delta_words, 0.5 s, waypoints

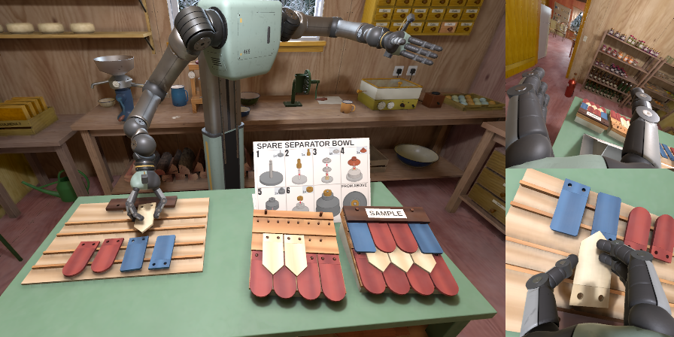R -346 578 620, 8 80 -59, -90 -19 -39, 31, tips 0 -27 144, 23 19 144, 0 22 145, -23 41 148. L 550 112 921, 20 7 -98, -93 -30 -21, 126, tips 0 76 145, 23 -74 147, 0 -74 147, -23 -74 147. Base. Camera 654, 0 54 84, 100 0 0

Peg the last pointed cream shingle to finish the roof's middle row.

R right 95 up 39 near 67 cw 2 open 7t500497501i500508503m500506502r500487499 L right 1 down 1 near 1i500500500m500500500r500500500 B500500500
